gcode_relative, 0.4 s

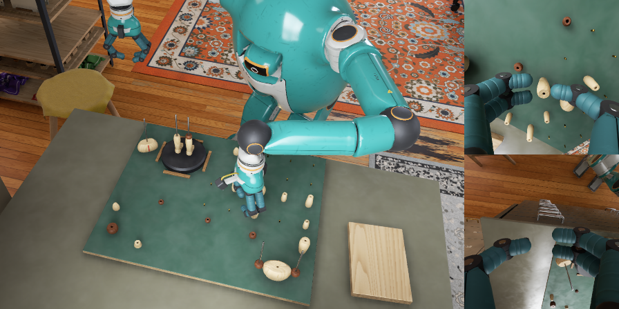R 422 -268 192, 0 0 -100, -64 76 0, 24, tips 0 -21 130, 12 20 130, -12 20 131. L 516 278 107, 1 -2 -100, -38 -93 1, 20, tips 0 19 129, 12 -18 131, -12 -18 131. Base. Camera 1025 646 990, -51 -42 -75, -68 73 5

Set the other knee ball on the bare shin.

T1 G91 G1 X0.0 Y0.0 Z0.0 A0.0 B0.0 C0.0 S24.0
T2 G91 G1 X8.9 Y38.4 Z-36.3 A0.4 B0.4 C10.4 S20.3
